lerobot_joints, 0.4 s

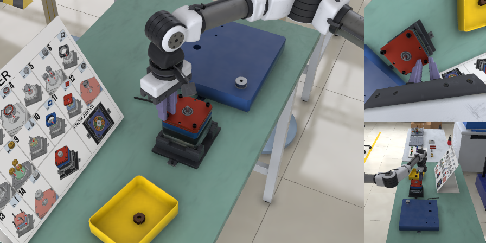R joints 12 97 -84 84 97 -97 80, 737 288 117, 0 1 -100, 13 99 1, 17. Torso joints 614. Camera 203 979 1024, 39 -55 -73, -81 -59 1
{"j1.pos": 12.5, "j2.pos": 97.1, "j3.pos": -83.6, "j4.pos": 83.9, "j5.pos": 96.7, "j6.pos": -96.6, "j7.pos": 79.6, "grip.pos": 16, "t1.pos": 613.7}

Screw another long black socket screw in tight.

{"j1.pos": 12.4, "j2.pos": 95.8, "j3.pos": -82.3, "j4.pos": 84.0, "j5.pos": 95.4, "j6.pos": -97.7, "j7.pos": 27.8, "grip.pos": 16, "t1.pos": 614.3}
